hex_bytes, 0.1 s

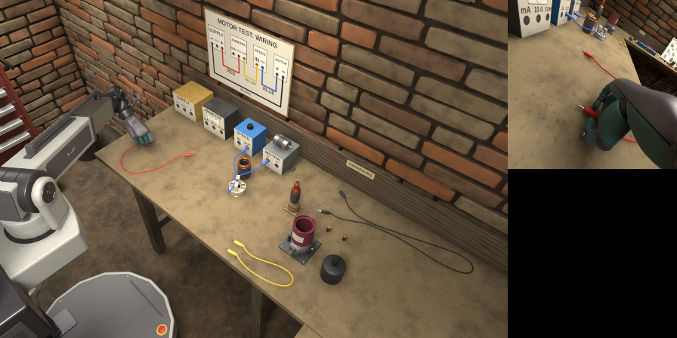R -434 1107 1176, 13 98 11, 65 0 -76, 7, tips 18 29 104, 18 66 105, 6 36 87, -8 32 78, -18 32 71. Base. Camera 1957, 1 74 68, 100 -1 0

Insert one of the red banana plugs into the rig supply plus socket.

80380281C800800800EA9800800800800800800800800800800800800800800800800800800
